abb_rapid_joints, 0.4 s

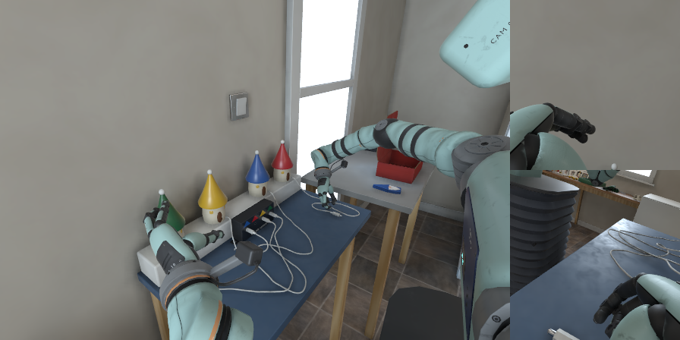R joints 81 69 -114 50 -57 111 43, 432 -440 29, -48 3 -88, 6 100 0, 13, tips 14 21 90, 14 57 91, 5 37 62. L joints 19 45 2 139 49 -47 96, 478 169 301, 44 -87 -22, -86 -33 -40, 81, tips 13 10 103, 18 -89 104, 3 -89 105. Torso joints 209. Base. Camera 191 399 533, 53 -76 -39, -83 -56 -3
T_ROB_R: MoveAbsJ [80.8,69.1,-113.8,49.9,-56.7,111.2,43.3], vmax, fine, tool0;
T_ROB_R: g_MoveTo 13.1;
T_ROB_R: Set_thumb [13.9,21.5,90.4];
T_ROB_R: Set_index [14.5,57.5,91.5];
T_ROB_R: Set_middle [5.5,36.8,62.0];
T_ROB_L: MoveAbsJ [19.3,44.7,2.4,139.1,48.6,-46.8,96.3], vmax, fine, tool0;
T_ROB_L: g_MoveTo 80.6;
T_ROB_L: Set_thumb [12.7,10.3,103.3];
T_ROB_L: Set_index [17.8,-89.0,104.3];
T_ROB_L: Set_middle [3.4,-89.5,105.3];
Set_torso [209.4];
Set_base [0.0,0.0,0.0];

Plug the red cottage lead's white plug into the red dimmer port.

T_ROB_R: MoveAbsJ [78.7,69.3,-115.8,53.3,-52.0,104.4,44.3], vmax, fine, tool0;
T_ROB_R: g_MoveTo 13.4;
T_ROB_R: Set_thumb [13.7,21.3,90.4];
T_ROB_R: Set_index [14.6,57.6,91.4];
T_ROB_R: Set_middle [5.5,37.0,61.4];
T_ROB_L: MoveAbsJ [19.4,44.7,2.4,139.1,48.6,-46.9,96.4], vmax, fine, tool0;
Set_base [0.0,-0.2,0.0];
